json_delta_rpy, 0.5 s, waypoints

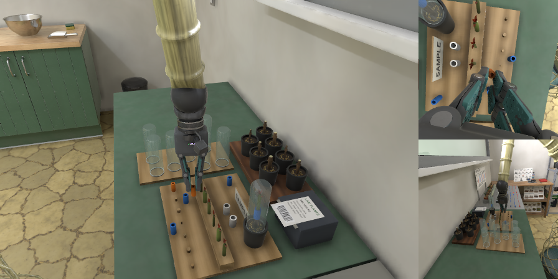R 565 -374 131, -14 -14 -98, -68 73 -1, 12. Base. Camera 133 -760 644, 66 51 -55, 62 -79 1

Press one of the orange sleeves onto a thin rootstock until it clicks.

{"arm": {"position": {"x": 140.9, "y": -46.0, "z": 39.5}, "rotation": {"roll": -0.2, "pitch": 0.4, "yaw": 33.9}, "grip": 0.00}, "base": {"forward": 0.1, "left": 0.0, "turn_left": 0.0}}
